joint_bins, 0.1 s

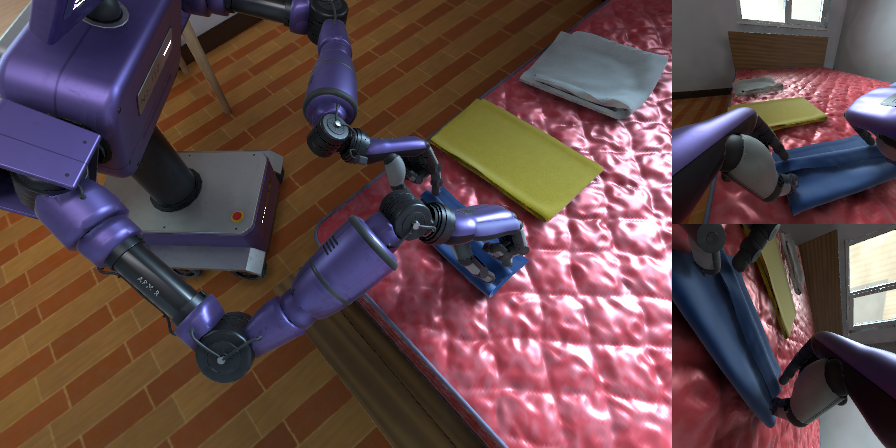R joints 79 34 -45 92 26 -63 -13, 1090 -366 466, 45 -42 -79, 74 67 7, 17, tips 26 51 217, 27 113 219, 11 76 129, -17 70 115, -37 69 103. L joints 101 3 -89 92 20 -94 141, 925 -152 464, 43 -41 -80, -74 -67 -6, 19, tips 26 -50 218, 27 -114 220, 11 -76 130, -17 -71 115, -37 -68 104. Torso joints 11. Camera 836 -744 1363, -16 48 -86, 99 8 -13

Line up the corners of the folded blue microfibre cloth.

123 130 131 130 125 136 132 12 128 128 128 128 128 128 128 128 128 128 128 128 128 128 127 128 127 124 128 124 126 128 28 128 128 128 128 128 128 128 128 128 128 128 128 128 128 128 129
